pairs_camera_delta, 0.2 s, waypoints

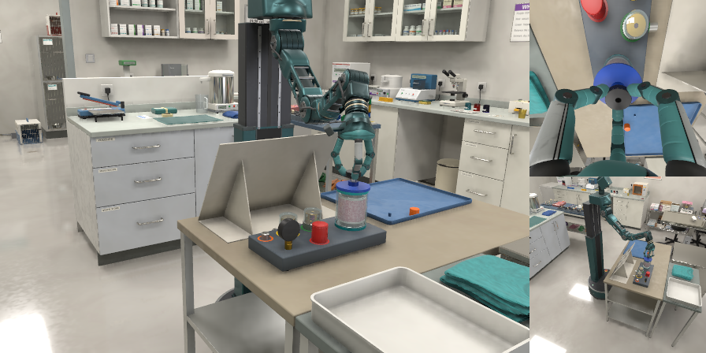R 237 -12 1261, -1 97 26, 0 -26 97, 32, tips 0 -24 152, 21 12 151, -22 13 151. Base. Camera 508, 1 -97 -26

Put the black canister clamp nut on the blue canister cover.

position x=+0 y=+1 z=+0 grip=-14 thumb thumb_x=+0 thumb_y=+10 thumb_z=-4 index index_x=-14 index_y=-8 index_z=-6 middle middle_x=+15 middle_y=-11 middle_z=-7 | base forward=+0 left=+0 turn_left=-0.1
